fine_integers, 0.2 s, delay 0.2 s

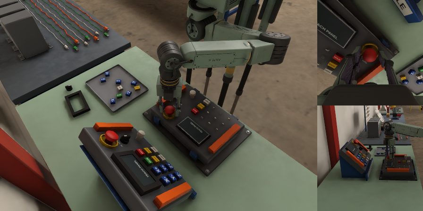R 608 186 83, 0 0 -100, 64 -76 0, 46. Base. Camera 962 545 716, -41 -49 -77, -74 67 -3
60806,18582,8278,-29480,-10768,-37,4594,0,0,0

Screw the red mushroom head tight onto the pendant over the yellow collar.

60785,18647,8249,-23120,-21341,-105,4597,1,-6,-3
